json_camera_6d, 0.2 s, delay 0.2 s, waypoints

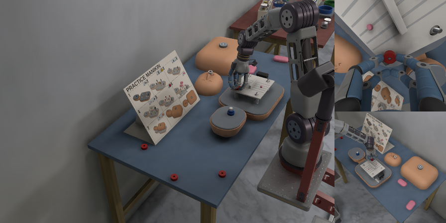R 343 -128 1792, -13 83 53, 40 54 -74, 24, tips 19 -21 146, 18 19 146, -18 6 142, -18 -6 142. Base. Camera 1108, -5 -80 -60
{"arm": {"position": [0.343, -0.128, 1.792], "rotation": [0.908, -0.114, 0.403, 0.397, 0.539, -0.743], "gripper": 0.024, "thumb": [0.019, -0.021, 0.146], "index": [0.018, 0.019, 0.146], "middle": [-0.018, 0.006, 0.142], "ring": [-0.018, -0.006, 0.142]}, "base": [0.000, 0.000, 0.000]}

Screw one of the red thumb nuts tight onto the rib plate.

{"arm": {"position": [0.349, -0.124, 1.787], "rotation": [0.505, -0.378, 0.776, 0.862, 0.266, -0.432], "gripper": 0.028, "thumb": [0.019, -0.024, 0.146], "index": [0.018, 0.022, 0.146], "middle": [-0.018, 0.009, 0.142], "ring": [-0.018, -0.009, 0.142]}, "base": [0.000, -0.001, 0.000]}
